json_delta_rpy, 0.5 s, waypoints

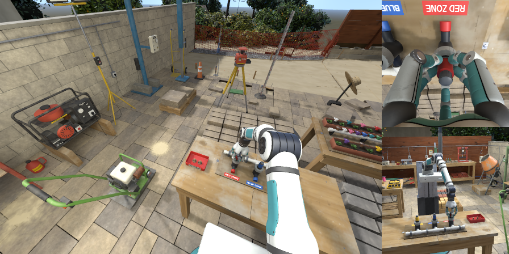R 697 135 115, 0 0 -100, 81 58 0, 27, tips 0 -22 146, 21 -7 146, 13 17 146, -12 18 146, -21 -7 147. Base. Camera 20 220 981, 67 28 -69, 39 -92 0

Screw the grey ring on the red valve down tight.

{"arm": {"position": {"x": -0.2, "y": 0.0, "z": -0.2}, "rotation": {"roll": 0.0, "pitch": 0.0, "yaw": 0.7}, "grip": 0.22, "thumb": {"thumb_x": 0.0, "thumb_y": -4.0, "thumb_z": 0.6}, "index": {"index_x": 4.4, "index_y": -1.6, "index_z": 0.2}, "middle": {"middle_x": 2.8, "middle_y": 4.3, "middle_z": 0.3}, "ring": {"ring_x": -2.7, "ring_y": 3.4, "ring_z": 0.2}, "little": {"little_x": -4.6, "little_y": -1.4, "little_z": -0.6}}, "base": {"forward": -0.1, "left": -0.1, "turn_left": 0.0}}
